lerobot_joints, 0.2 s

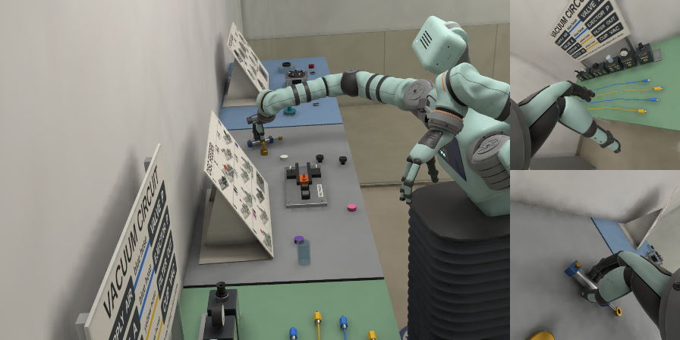R joints 63 82 -53 69 82 -93 116, 569 -616 15, 0 0 -100, 19 -98 0, 21, tips 13 23 104, 20 57 105, 5 56 105. L joints 75 130 -30 111 -112 106 -163, 400 464 340, 0 0 -100, -82 -57 0, 81, tips 13 10 103, 18 -89 104, 3 -90 105. Torso joints 139. Base. Camera 828 1509 922, -10 -90 -43, -99 14 -7
{"right_j1.pos": 63.0, "right_j2.pos": 82.0, "right_j3.pos": -52.8, "right_j4.pos": 69.1, "right_j5.pos": 82.3, "right_j6.pos": -93.2, "right_j7.pos": 115.9, "right_grip.pos": 26, "right_thumb_x.pos": 12.9, "right_thumb_y.pos": 22.6, "right_thumb_z.pos": 104.4, "right_index_x.pos": 19.8, "right_index_y.pos": 56.7, "right_index_z.pos": 105.1, "right_middle_x.pos": 5.2, "right_middle_y.pos": 56.1, "right_middle_z.pos": 105.0, "left_j1.pos": 75.4, "left_j2.pos": 129.8, "left_j3.pos": -29.7, "left_j4.pos": 110.9, "left_j5.pos": -112.4, "left_j6.pos": 106.2, "left_j7.pos": -162.5, "left_grip.pos": 100, "left_thumb_x.pos": 12.8, "left_thumb_y.pos": 10.3, "left_thumb_z.pos": 103.3, "left_index_x.pos": 17.8, "left_index_y.pos": -89.0, "left_index_z.pos": 104.3, "left_middle_x.pos": 3.4, "left_middle_y.pos": -89.5, "left_middle_z.pos": 105.2, "t1.pos": 139.1, "forward.pos": 0.0, "left.pos": 0.0, "turn_left.pos": 0.0}

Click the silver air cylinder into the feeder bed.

{"right_j1.pos": 62.9, "right_j2.pos": 82.0, "right_j3.pos": -52.8, "right_j4.pos": 69.1, "right_j5.pos": 82.2, "right_j6.pos": -93.1, "right_j7.pos": 115.9, "right_grip.pos": 17, "right_thumb_x.pos": 12.9, "right_thumb_y.pos": 26.7, "right_thumb_z.pos": 104.4, "right_index_x.pos": 19.8, "right_index_y.pos": 52.6, "right_index_z.pos": 105.1, "right_middle_x.pos": 5.2, "right_middle_y.pos": 50.9, "right_middle_z.pos": 105.0, "left_j1.pos": 75.4, "left_j2.pos": 129.8, "left_j3.pos": -29.7, "left_j4.pos": 110.9, "left_j5.pos": -112.4, "left_j6.pos": 106.2, "left_j7.pos": -162.5, "left_grip.pos": 100, "left_thumb_x.pos": 12.7, "left_thumb_y.pos": 10.3, "left_thumb_z.pos": 103.3, "left_index_x.pos": 17.8, "left_index_y.pos": -89.0, "left_index_z.pos": 104.3, "left_middle_x.pos": 3.4, "left_middle_y.pos": -89.5, "left_middle_z.pos": 105.3, "t1.pos": 139.1, "forward.pos": 0.0, "left.pos": 0.0, "turn_left.pos": 0.0}
